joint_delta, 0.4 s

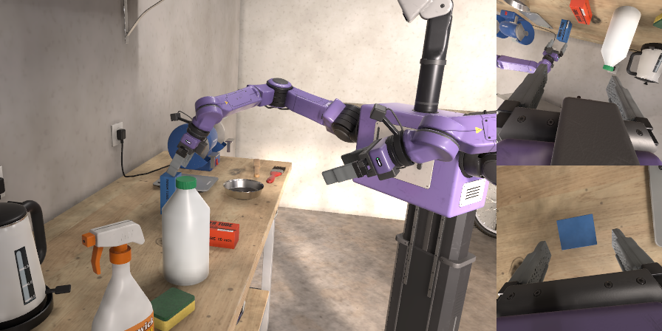R joints 136 69 40 96 53 85 46, 564 -497 157, 33 -33 -88, -71 -70 0, 94. L joints 158 59 32 125 -4 -33 138, 463 91 297, 29 -84 -46, 91 39 -14, 94. Torso joints 789. Camera 1122 705 547, -55 -79 -28, -83 56 4

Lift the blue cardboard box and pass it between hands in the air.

R410479507445524402537500 L501500500501500500500500
